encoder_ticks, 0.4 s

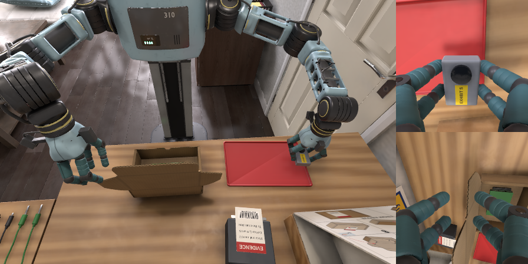R joints 85 29 -65 73 77 -96 -140, 605 -145 1046, 20 14 -97, -98 0 -20, 30, tips 19 -23 131, 19 23 132, -19 23 131, -19 -23 131. L joints 65 68 -68 78 81 -86 -91, 497 466 883, 0 0 -100, 15 99 0, 39, tips 18 27 130, 19 -29 131, -19 -28 131, -19 27 131. Torso joints 685. Base. Camera 836 86 1478, -61 4 -79, 6 100 0
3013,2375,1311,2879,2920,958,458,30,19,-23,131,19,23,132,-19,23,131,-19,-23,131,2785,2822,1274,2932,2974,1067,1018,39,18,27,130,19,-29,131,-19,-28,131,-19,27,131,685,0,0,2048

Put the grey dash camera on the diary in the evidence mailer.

3012,2376,1311,2880,2921,958,457,30,19,-23,131,19,23,132,-19,24,131,-19,-24,131,2786,2794,1280,3059,2957,1036,1182,24,18,12,127,19,-4,123,-19,-4,123,-19,3,123,685,0,0,2048
